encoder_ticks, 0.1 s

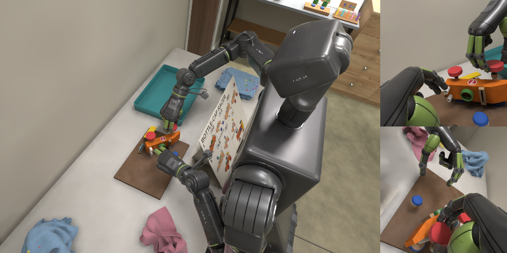R joints 74 57 -98 112 98 -43 -41, 383 -147 136, 0 -1 -100, 8 100 0, 33, tips 15 22 124, 24 69 125, 6 71 125, -10 43 56, -22 42 51. L joints -17 16 -40 129 -22 -45 52, 336 -8 117, 33 -45 -83, -92 3 -38, 62, tips 14 -9 124, 24 -85 125, 6 -85 125, -10 -40 66, -22 -39 59. Torso joints 475. Base. Camera 132 454 963, 17 -60 -78, -91 -40 11
2892,2700,936,3319,3158,1559,1581,33,15,22,124,24,69,125,6,71,125,-10,43,56,-22,42,51,1860,2225,1591,3510,1794,1533,2636,62,14,-9,124,24,-85,125,6,-85,125,-10,-40,66,-22,-39,59,475,0,0,2048

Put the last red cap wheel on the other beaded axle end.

2892,2700,936,3319,3158,1558,1582,18,20,57,111,21,50,119,6,54,119,-11,43,56,-22,42,51,1824,2202,1634,3481,1790,1609,2711,62,15,-8,124,24,-86,125,6,-85,125,-10,-40,65,-21,-39,59,474,0,0,2048
